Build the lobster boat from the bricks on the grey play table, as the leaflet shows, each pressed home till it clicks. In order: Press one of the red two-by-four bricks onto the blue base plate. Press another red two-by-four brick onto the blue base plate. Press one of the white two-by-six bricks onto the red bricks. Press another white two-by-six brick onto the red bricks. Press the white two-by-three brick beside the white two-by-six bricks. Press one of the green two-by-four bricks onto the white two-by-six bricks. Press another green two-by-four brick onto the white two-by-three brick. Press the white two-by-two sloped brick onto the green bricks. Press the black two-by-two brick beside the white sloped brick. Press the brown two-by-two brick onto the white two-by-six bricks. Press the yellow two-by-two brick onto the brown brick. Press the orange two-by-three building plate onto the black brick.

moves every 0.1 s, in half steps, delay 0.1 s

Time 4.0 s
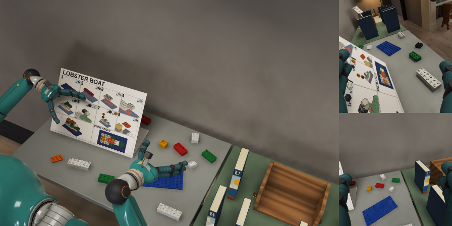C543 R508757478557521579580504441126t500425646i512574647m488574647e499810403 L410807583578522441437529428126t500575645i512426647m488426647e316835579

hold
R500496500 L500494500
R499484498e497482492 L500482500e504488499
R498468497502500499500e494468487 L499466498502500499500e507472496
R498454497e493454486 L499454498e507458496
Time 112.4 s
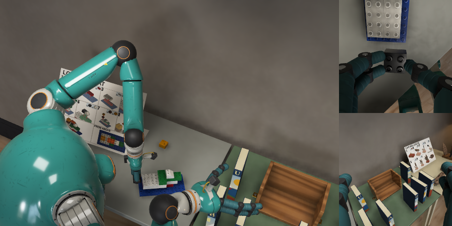C543 R556725423586521546546504411126t500425646i512574647m488574647e501773352 L487832516504600505512504401025t500520644i512478646m488478646e469717559

L584492536e498514516
L573492531e501516512
L553498522e504518509
L536498515e504510502
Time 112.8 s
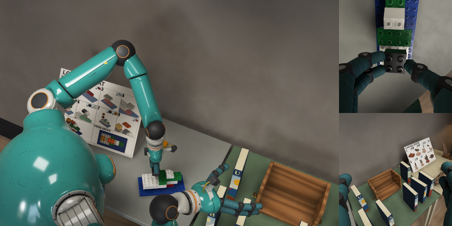C543 R556725423586521545546504411126t500425646i512574647m488574647e501773352 L505830524504600505512504401025t500520644i512478646m488478646e469720563

L514502507
hold
L500500500
hold
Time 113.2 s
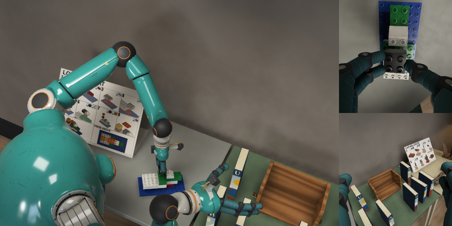C543 R556725423586521546546504411126t500425646i512574647m488574647e501773352 L509830526504600505512504401025t500520644i512478646m488478646e469721564

L500502500
L501512497
L501522494503498501500
L502524496
L502518499
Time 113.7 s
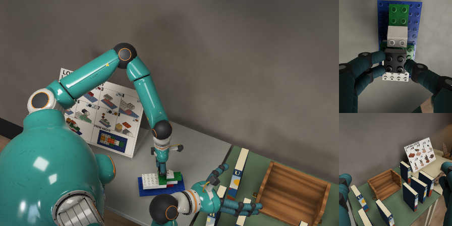C543 R556725423586521546546504411126t500425646i512574647m488574647e501773352 L509833525504600506512505401025t500520644i512478646m488478646e471723562

L501516502
L501514502
L502512499
L502508499
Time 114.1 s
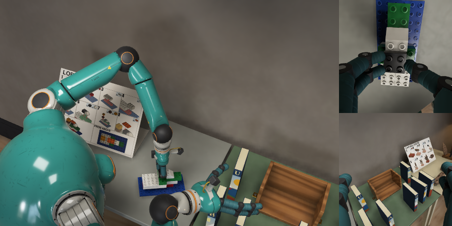C543 R556725423586521546546504411126t500425646i512574647m488574647e501773352 L510836525504600506513506401025t500520644i512478646m488478646e472725562

L500512500503500501500t500470485i500527488m500527488
L500516500
L499520498506500501500
L499524498506500501500
